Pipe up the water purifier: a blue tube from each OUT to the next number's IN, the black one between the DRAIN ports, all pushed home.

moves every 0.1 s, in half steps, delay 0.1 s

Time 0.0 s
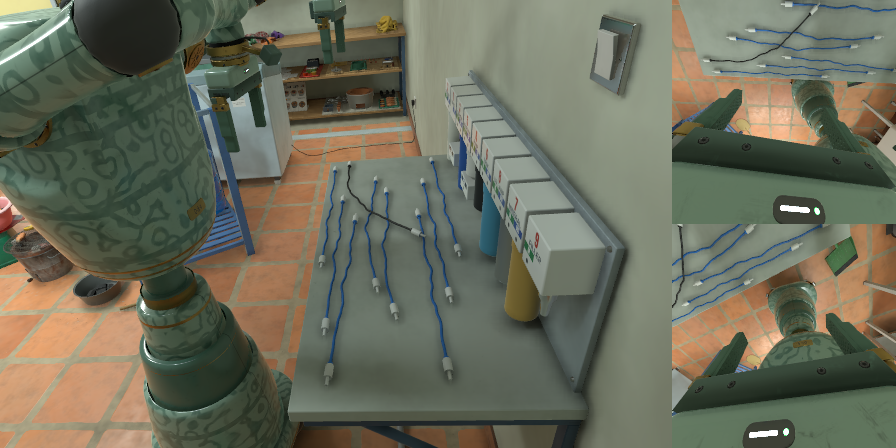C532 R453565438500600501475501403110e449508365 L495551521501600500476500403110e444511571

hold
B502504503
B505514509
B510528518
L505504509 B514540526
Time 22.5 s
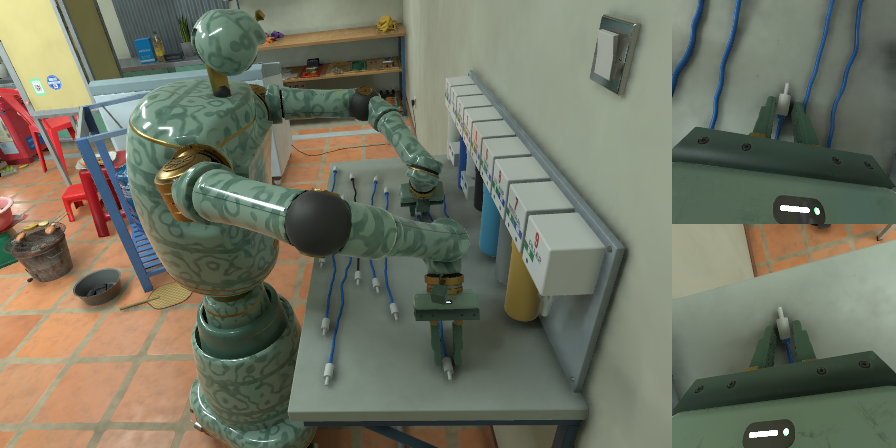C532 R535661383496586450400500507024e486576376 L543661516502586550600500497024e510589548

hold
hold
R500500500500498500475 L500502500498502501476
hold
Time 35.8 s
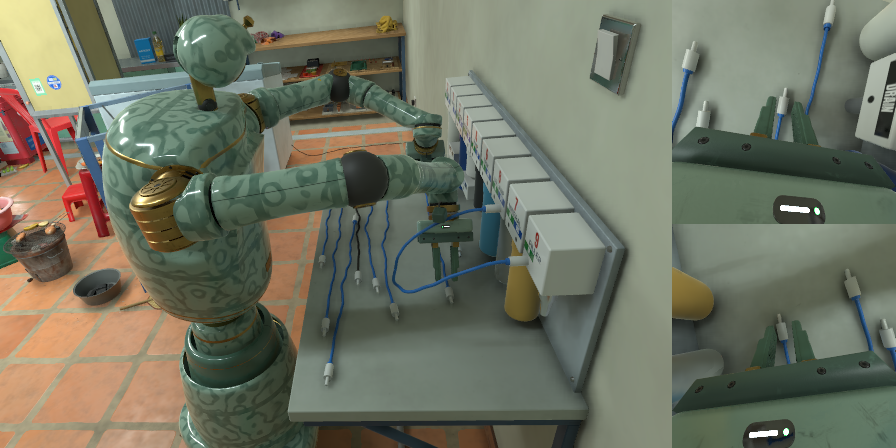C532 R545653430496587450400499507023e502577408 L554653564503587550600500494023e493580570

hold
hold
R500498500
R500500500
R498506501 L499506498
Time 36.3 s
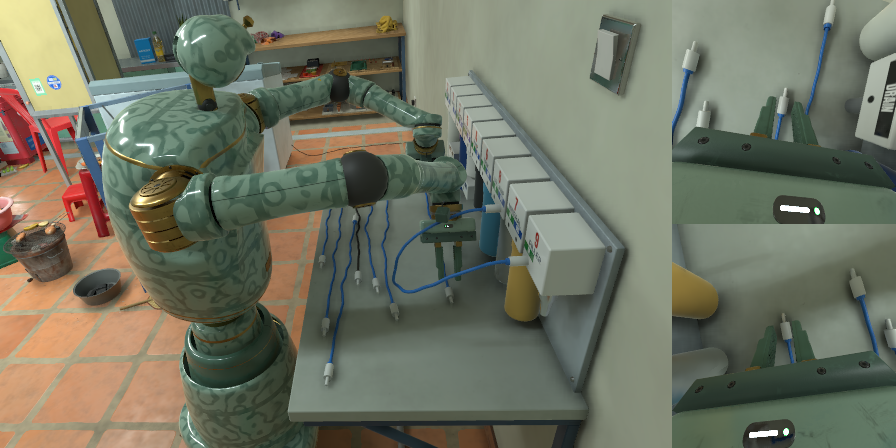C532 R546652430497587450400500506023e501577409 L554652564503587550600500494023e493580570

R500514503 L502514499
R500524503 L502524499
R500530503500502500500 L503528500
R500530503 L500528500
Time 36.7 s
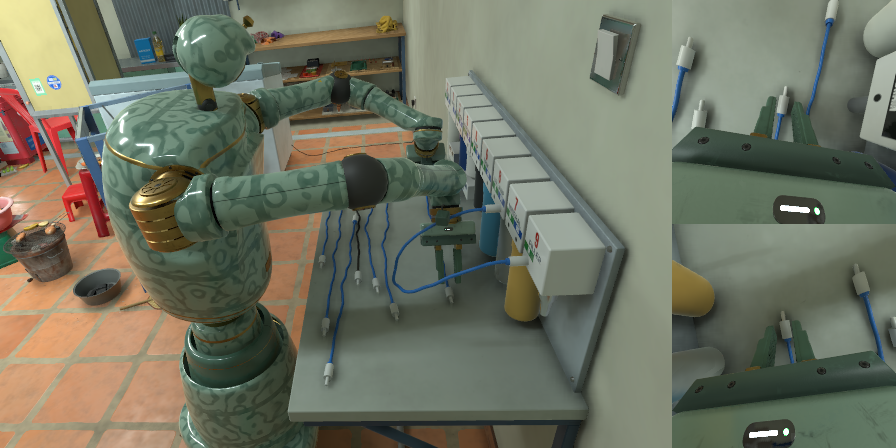C532 R546656431497587450400500506023e501580410 L554656563503587550600500494023e494582569

R498526501 L499524498
R498522501 L499522498
R498516501 L500516500
R498508501 L500508500
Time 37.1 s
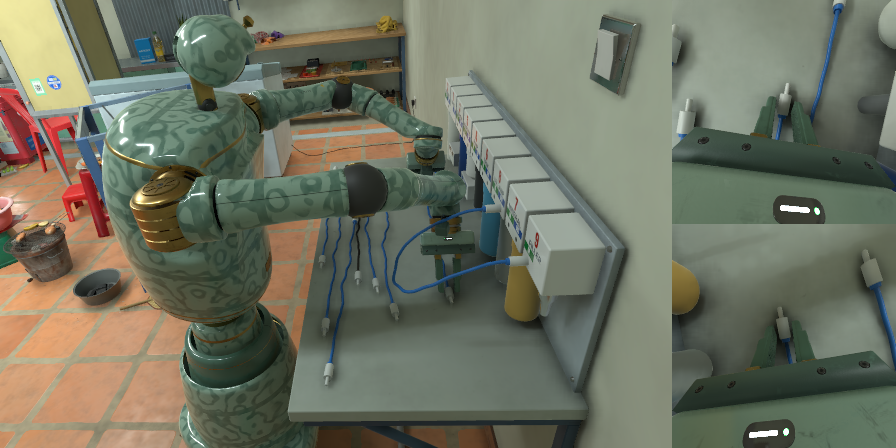C532 R546661431496587450400500507023e501584412 L554661563503587550600500494023e494585568

hold
R499500498
R499500498500500500477 L499500498500500500477
hold
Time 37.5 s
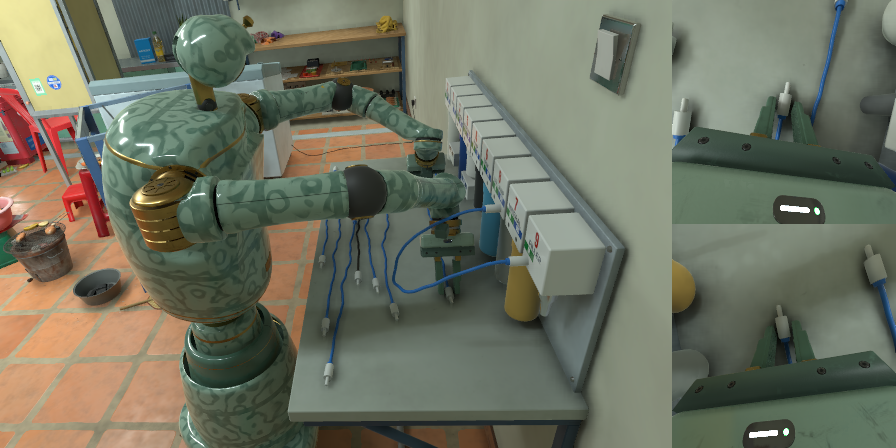C532 R546663431496587450400500507023e501585412 L555662563503587550600500494023e495586567

hold
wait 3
R500488500 L500488500
R497472500 L497472500
R488446502 L486446499
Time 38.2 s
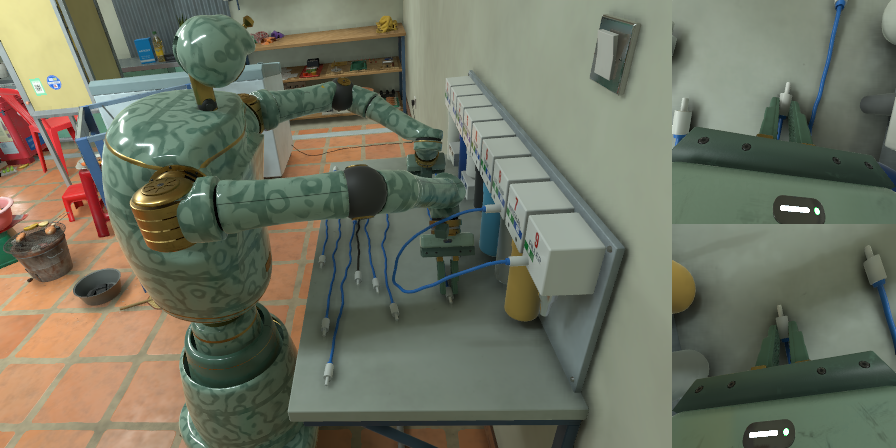C532 R546662431496587450400500507014e501585412 L555662563503587550600500494014e495586567

R474426503 L470426498
R453422505 L449420500
R431430507 L430428503e453464551
R414450508e494454458 L411450505501498502500e445472553
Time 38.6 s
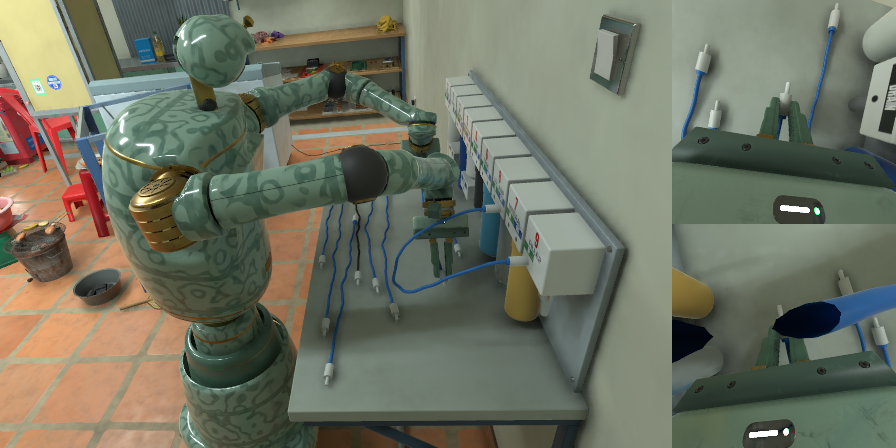C532 R542651432497587450400500507014e501573407 L550650563504587550600499494014e490577573

R401472508 L397472506e440482553
R394490506 L393488507
R391496506 L393496504
R393490504501496502500 L405492494501504502500
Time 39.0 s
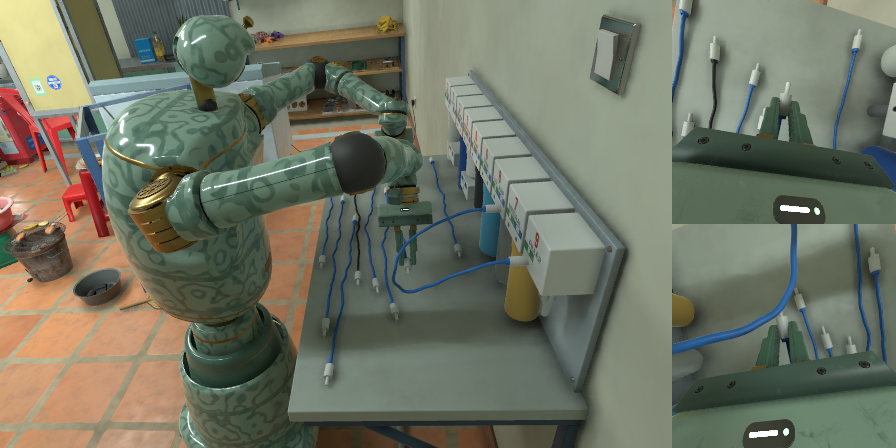C532 R521642433497587450400501506014e500565398 L529641564504587550600499494014e477573585

R399484499501488502500 L422484481501512502500
R420470490500478503500 L463472458500522503500
R445458486498470501500 L502464436498532501500
R468454482498466501500 L528460426500536500500
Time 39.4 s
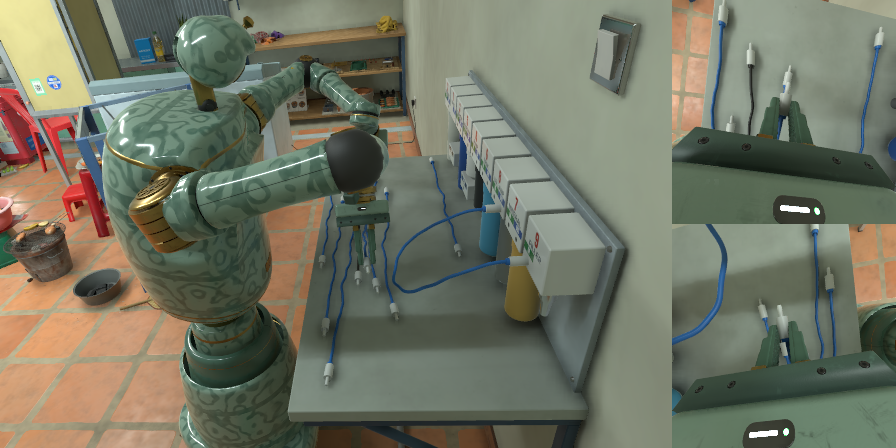C532 R501638433502587450400501497014e499561394 L514638560508587549599500485014e470572590

R484452480500462503500 L534460424500536500500
R499450480500462503500 L535458423500536500500
R514450479500464500500 L535458423498538501500
R526450479500464500500 L534458424498538501500
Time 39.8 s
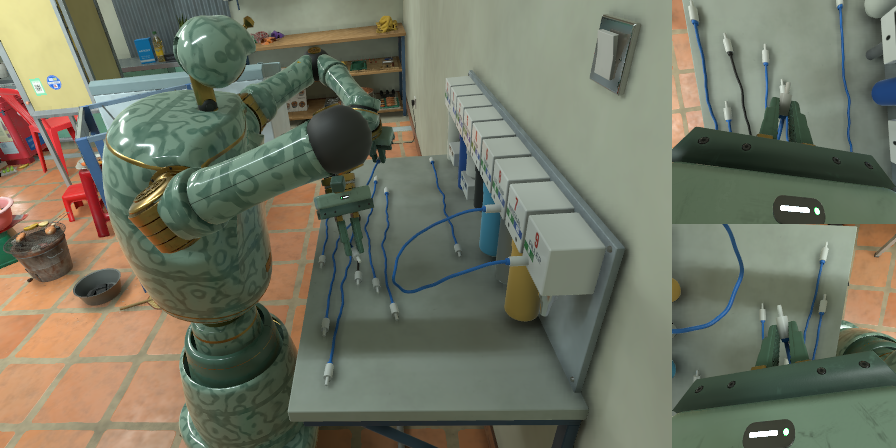C532 R497628429515587452405500470014e495551390 L520630543520586546591500459014e479566582

R538448477500464500500 L532458425499536498500
R548448477500464500500 L534458424499536498500
R554450477500464500500 L534458424499536498500
R559452478500462500500 L534460421498536501500
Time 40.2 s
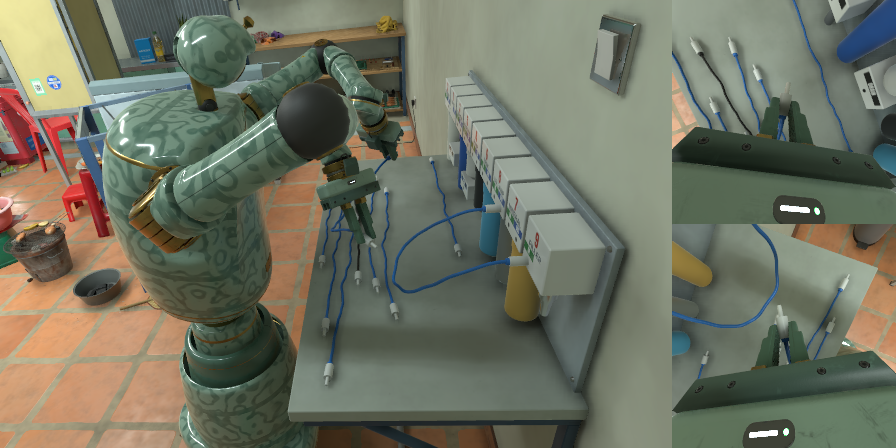C532 R504617424527587458416500446014e488541381 L527621527532586539577500436014e486559573

R559458478500464500500 L532464422498536501500
R561462476500464500500e474496452 L534466421499538498500
R559470475500464500500 L534470421499538498500
R562476475499462498500 L535474420500538500500
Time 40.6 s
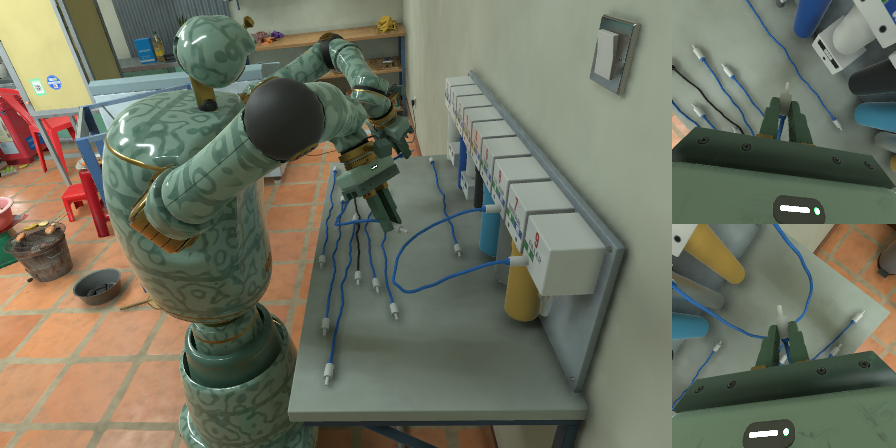C532 R516609420536587466431500427014e481538371 L534614513540587530560501420014e492555563

R562482475499462498500 L535476420500536500500
R561488476500464500500 L535480420499536498500e523504458
R562494475500464500500 L536482417497538500500
R562498475502462499500 L536486417497536500500
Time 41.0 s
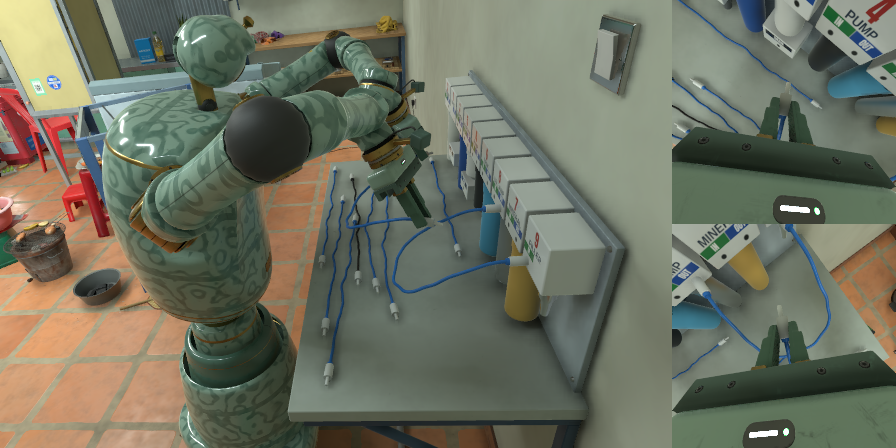C532 R529604415544587477454499411014e477540362 L542608495547587518535501406014e497553553

R562498475502462499500 L537486416499536498500
R556500477500466500500 L534488421499534498500
R552498481500470500500 L530488432500532500500
R538498487500478500500 L522492451500524500500
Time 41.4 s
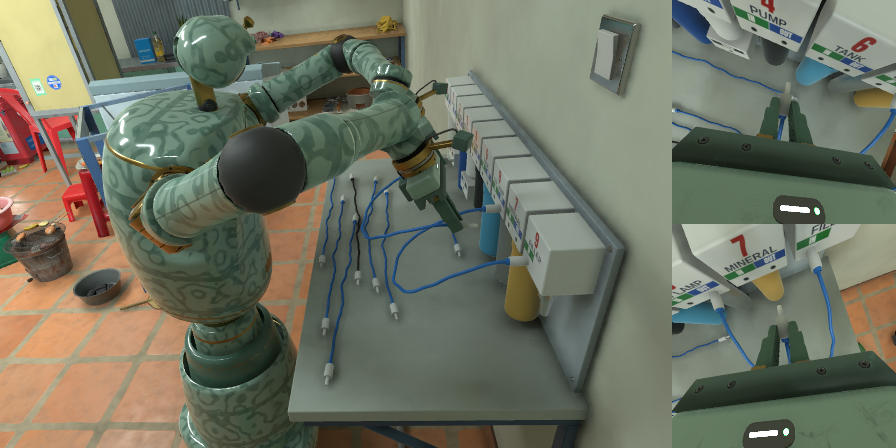C532 R544604409549587491482500402014e476546356 L550605475550587504506500400014e501554542

R522498490502486499500 L513494469499514498500
R507498497 L504496486
R500498500499498498500
hold
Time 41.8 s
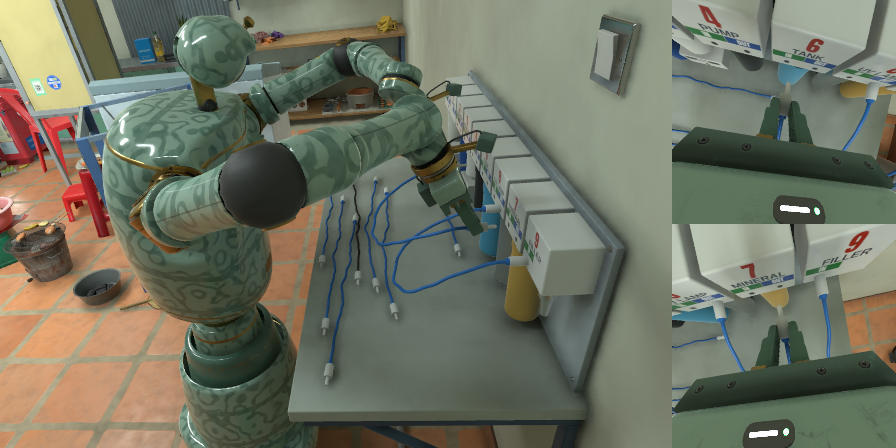C532 R550604406550587497494500400014e476549354 L554604468550587497494500400014e503555537

R498500501500500500500
hold
L500500500
R502500512 L500502490
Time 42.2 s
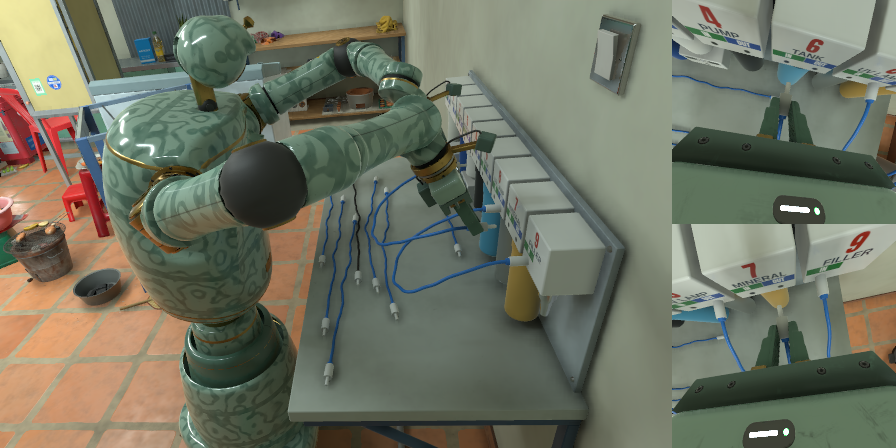C532 R550604406550587497494500400014e476549354 L554604468550586497494500400014e503555537

R505506525 L502506477
R511514542 L508514460
R519520552 L515522449
R525524537 L523524461
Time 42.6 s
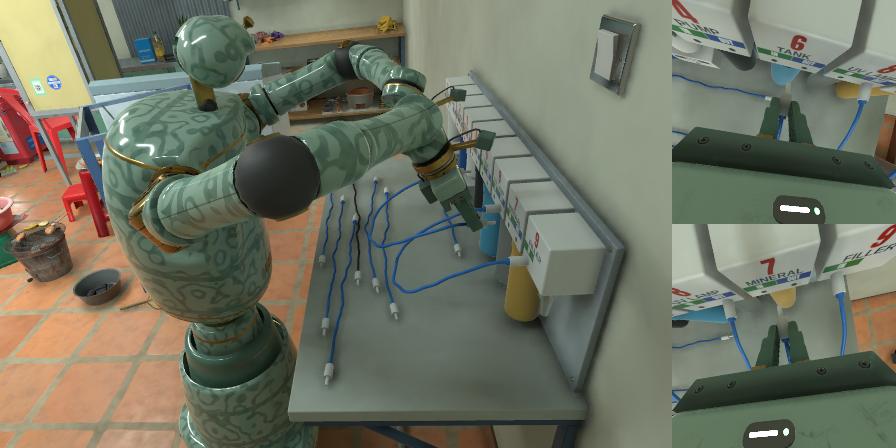C532 R552606413550587497494500400014e479549357 L555606461550587498495500400014e504556532

R530522514 L529520482
R528514503 L528512493
R526506500 L526506497499502498500
R524500498500500497500 L526502500
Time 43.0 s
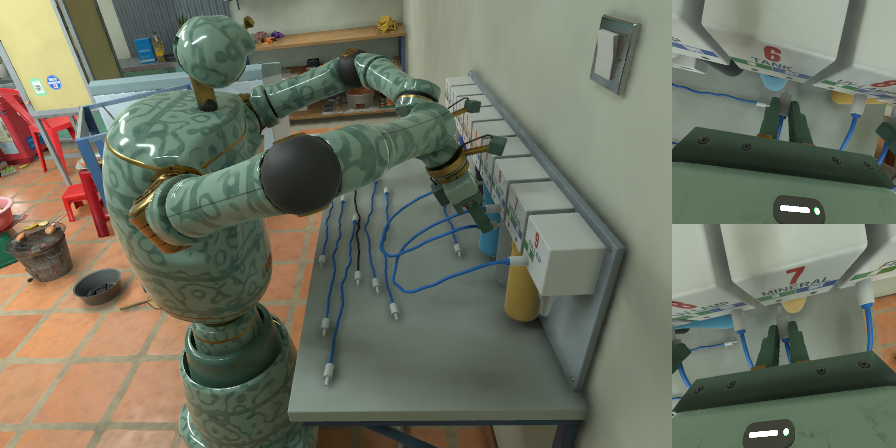C532 R558610416550587497494500400014e485551363 L562610457550587497494500400014e506560525

R527500499 L526500500500500497500
R528500500499500496500 L527500499499500496500
R536502499499500493500 L534502498
R537502498499498493500 L537504498499500493500
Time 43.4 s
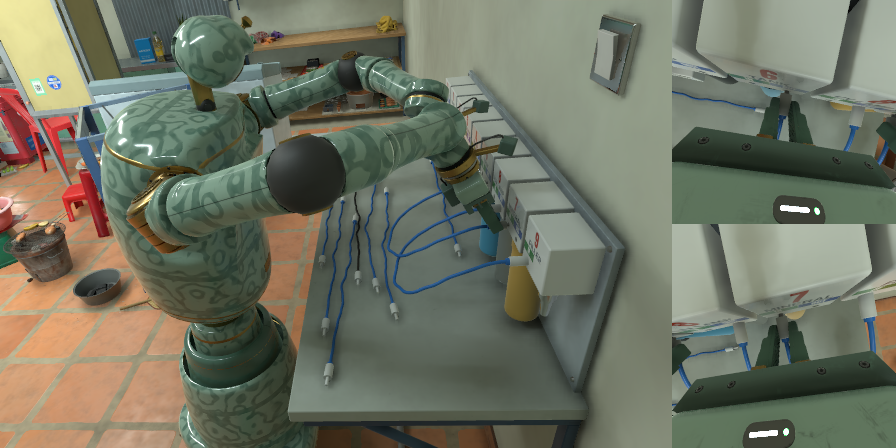C532 R562610416550586496493500400014e487553365 L565610457550586497494500400014e506561523

R542504497 L542504497
R537504498499498493500 L536504497499502493500
hold
hold
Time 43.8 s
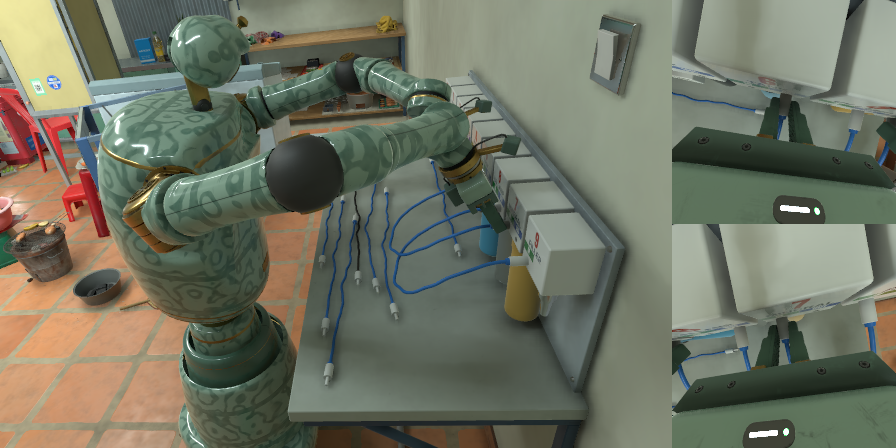C532 R564610416550586496494500400014e488554367 L567610457551586498495501400014e506562521

R533504499 L534504498
R523502500501498494500 L524502498498502494500
R511500501500498497500 L513502500497502497500
R501498502502498499500 L503500500499500498500e500502510
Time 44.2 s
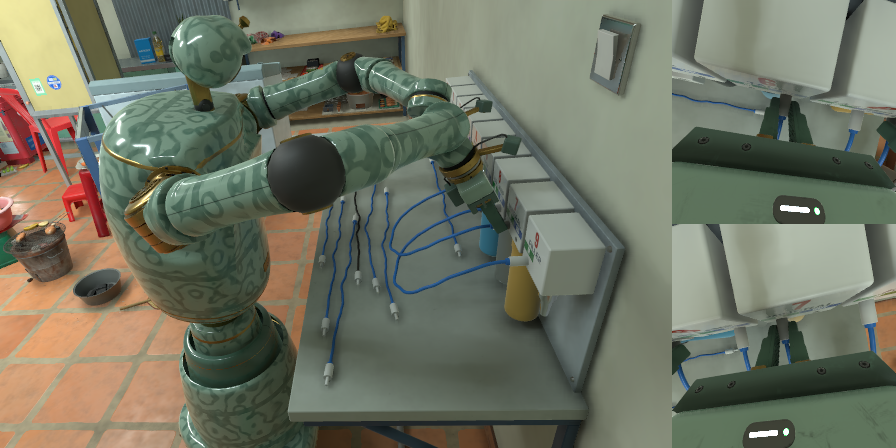C532 R564610416551586496494499400014e488553367 L567610457551586497494500400014e506562522

R491498502501498502500 L493498501500500500500
R491496502 L493498501
hold
hold
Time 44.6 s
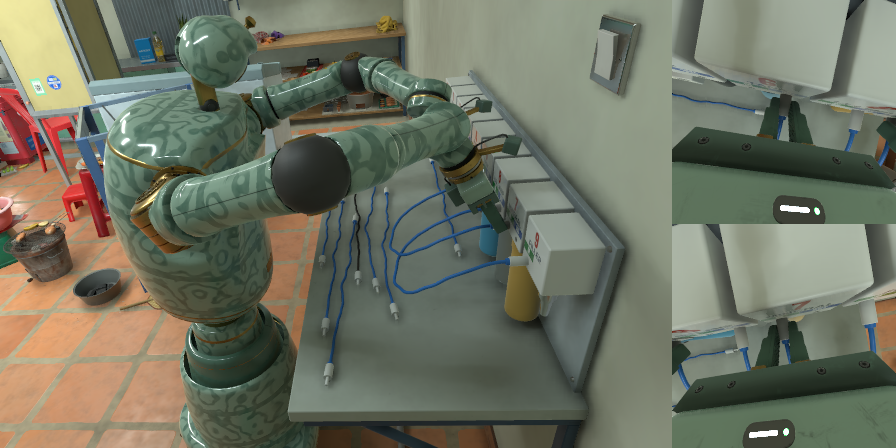C532 R564610416550586497494500400014e487552365 L567610457551586497494500400014e507562524

R491498502501500502512 L493498501500500503512
hold
hold
hold
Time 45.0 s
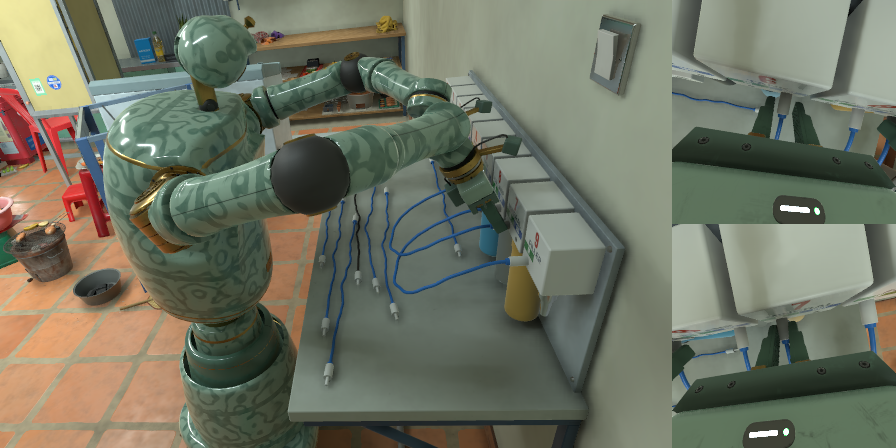C532 R564610416550586497494500400014e487553365 L566610457550587497494500400026e506562523

hold
R497496500
hold
hold
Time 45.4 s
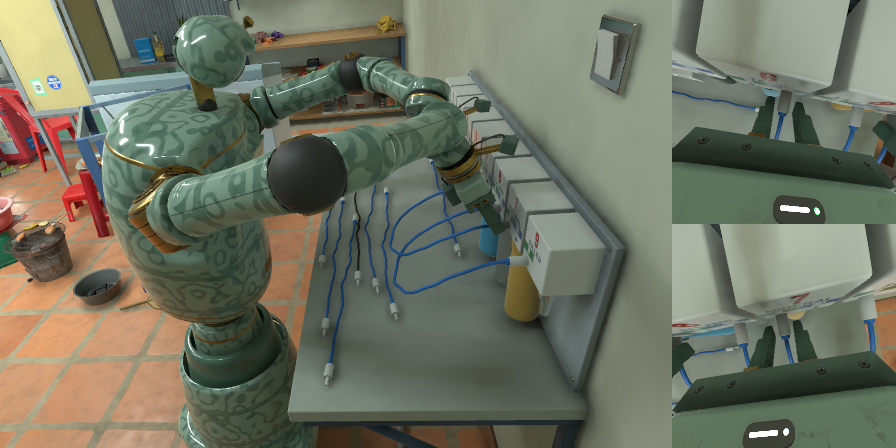C532 R563610416550587497494500400026e486552365 L566610457550587497494500400026e506562523

R496492501 L496492501
R490482500 L490480500
R474466503500502500500 L480466511500496500500
R454452507500506500500 L466454528500488500500
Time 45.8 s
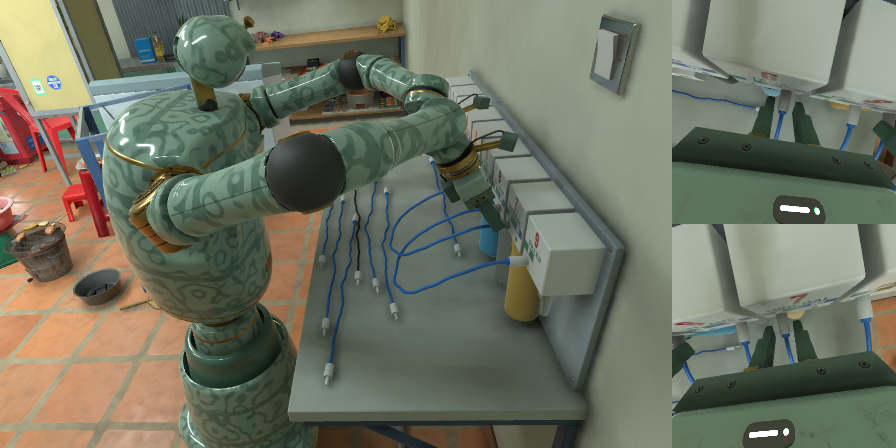C532 R561608416550587497494500400026e486551365 L565608457550587497494500400026e506561524

R436454510500512500505 L458456550502480499500
R426470514500518500500 L458472572502470499500
R425486515500522500503 L461490586500464500500
R426498514498522501500 L465504587500462500500
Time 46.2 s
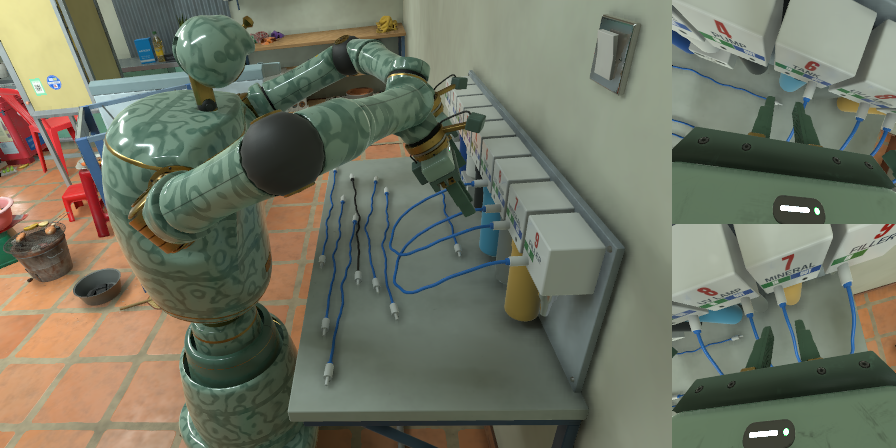C532 R548600418550586493484501401034e481544363 L556600469550586506512500401026e503553532

R426506514498522501500 L467512589501462502500
R425512512500522500500 L468522588501462502500e488502551
R422516512500524500500 L468532588501460502497e490514552
R422522512498524501500 L467542586501460502500
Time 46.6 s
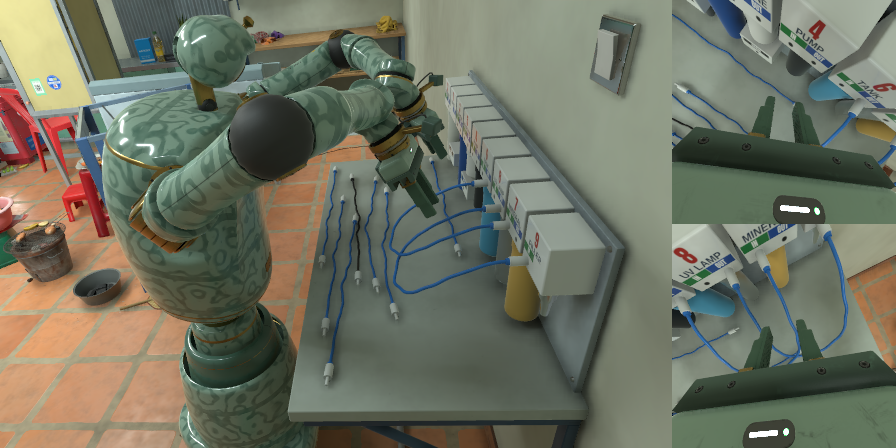C532 R532601421548586484468501405034e478540364 L549604488547586519538500408026e500551544

R424526510498522501503 L468548585500462500500
R421532510501522502500 L468556585500462500500
R424536510501522502500 L467558583501462502500
R429542508500522503500 L467560580501460502500
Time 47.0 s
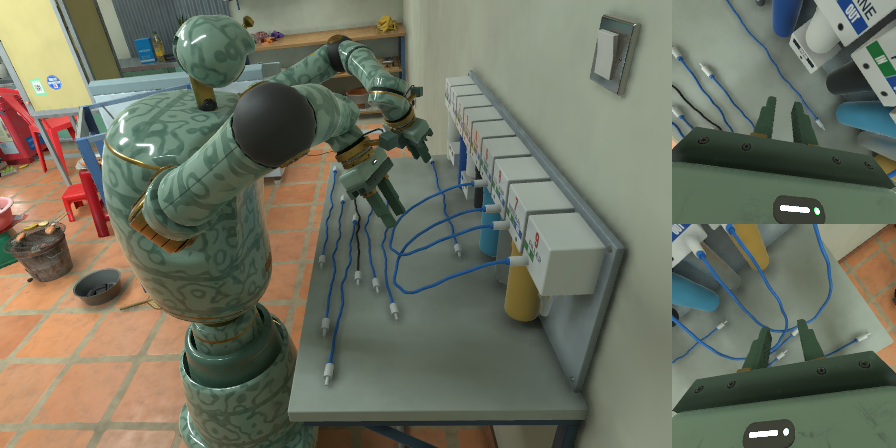C532 R518606423545586477455500411037e479538368 L544613503541587529559499420023e497556554

R440548505498522501500 L469560579503462500500
R446554503500522500500 L467562580503462500500
R453560502500522500500 L469558576500462500500
R460566499501522502500 L468556575500462500500
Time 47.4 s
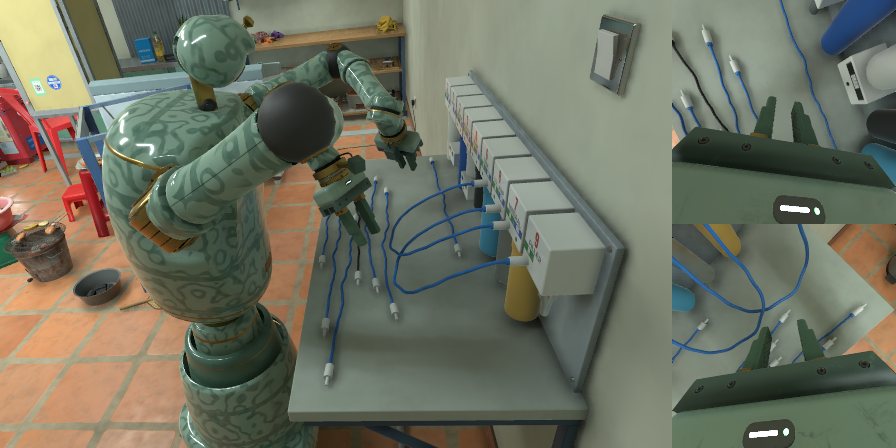C532 R503618425540586470439500421037e484540375 L536628523529586541582500442023e494562564

R469572497501522502500 L468556575500462500500
R476576496500522500500 L468556572500464500500
R483580495500522500500 L468556572500464500500
R489584493500520500500 L468556572501462502500
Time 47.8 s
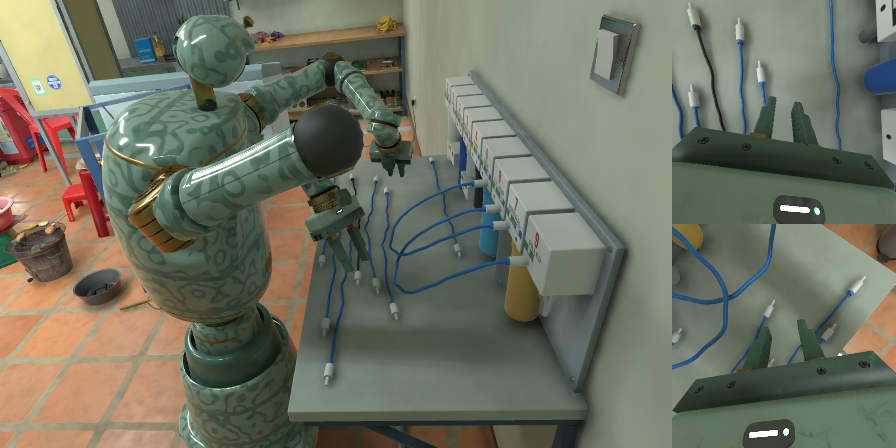C532 R498632424535587464428500430037e492549382 L531639537518587546593500464023e490569572

R504580492500520500500 L470552568501464502500
R525572493500518500500 L472548561502468499500
R552550494500512500500 L478534543502478499500
R573522495 L490514519500490500500
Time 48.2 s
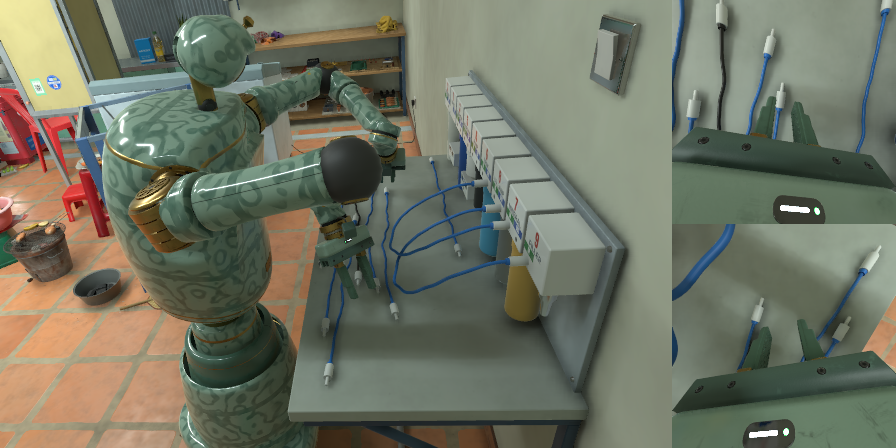C532 R501651422528586458418500443037e498562387 L524652553504587550600500492023e484576580

R573506495
R553498496502500499500
R530496499
R513496500
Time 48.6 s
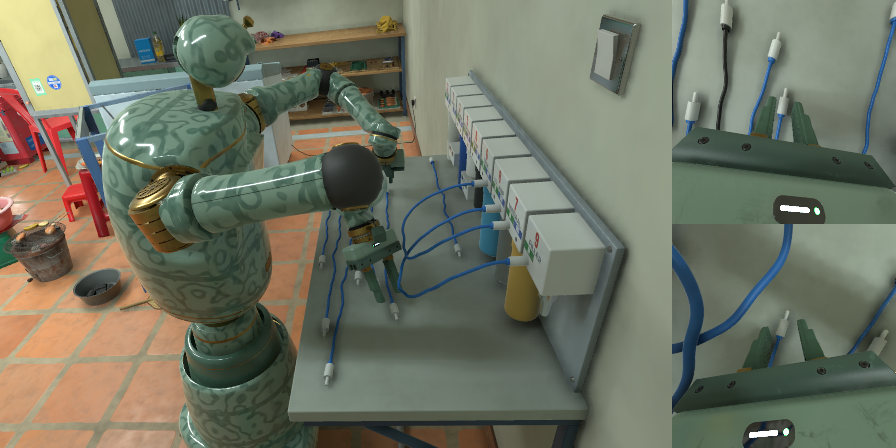C532 R514653421528587458417500444037e498564385 L523653554503587550600500494023e483577581

hold
hold
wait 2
R498512501e503516497 L502512499
R498526504 L503526497
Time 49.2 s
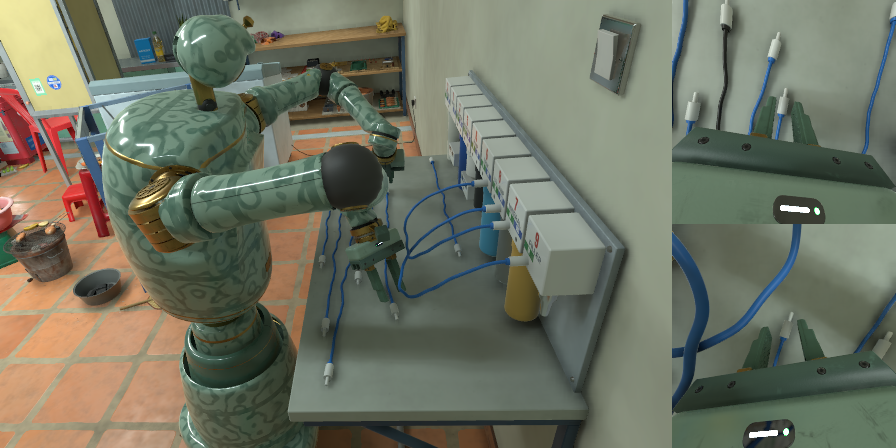C532 R515652421528587458417500444037e498564385 L523653554503587550600500494023e483577581

R499536506 L503536497
R498536504 L500536500
R498532501 L500532500e503524497
R500524500 L500524500
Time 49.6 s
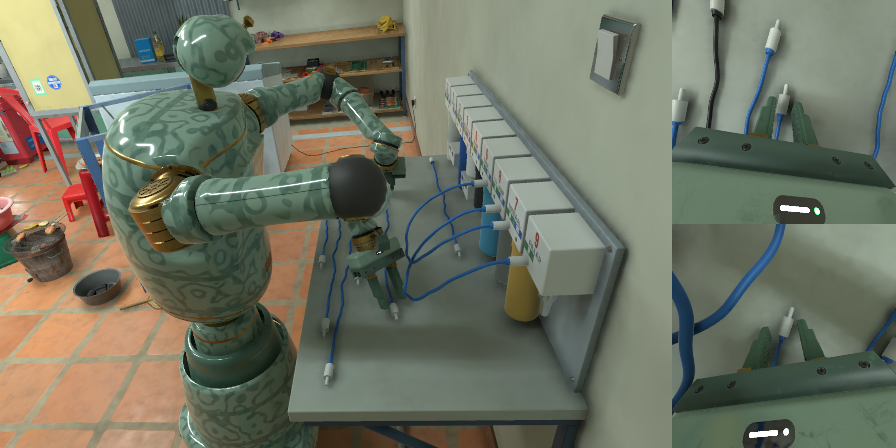C532 R515659422528587458417500444037e499570386 L524659553503587550600500494023e485581579

R497514500 L497514500
hold
hold
R500500500500500500463 L499500498500500500477
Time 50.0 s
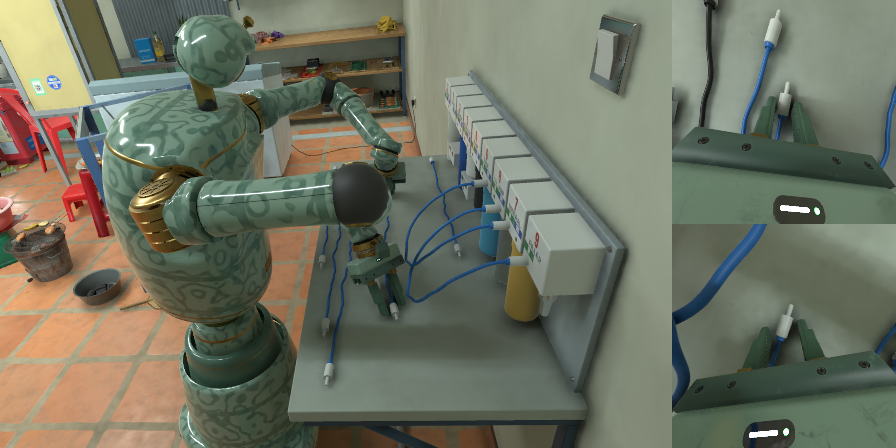C532 R515663422528586458417500444037e500573387 L524663554503587550600500494023e485584579

hold
hold
hold
hold
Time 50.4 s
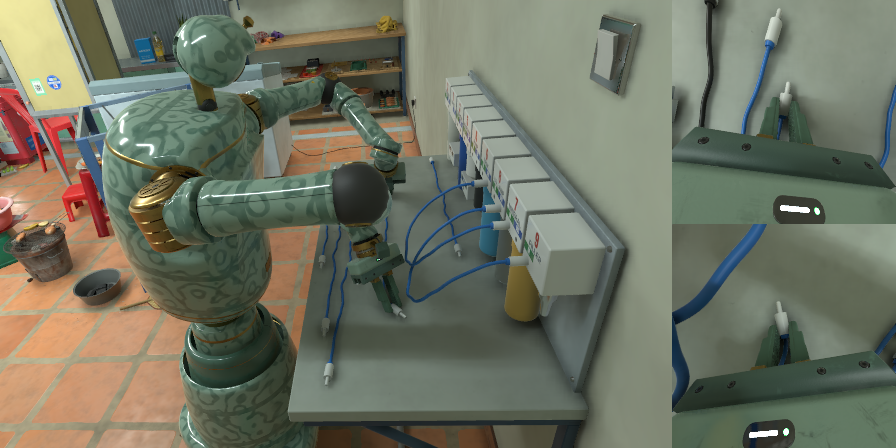C532 R515663423528586459417501444014e500573387 L524663553503587550600500494014e485584579

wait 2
R499486498 L500486503
R499468498 L498468501
R500438500 L500438500
R494416502 L496416498
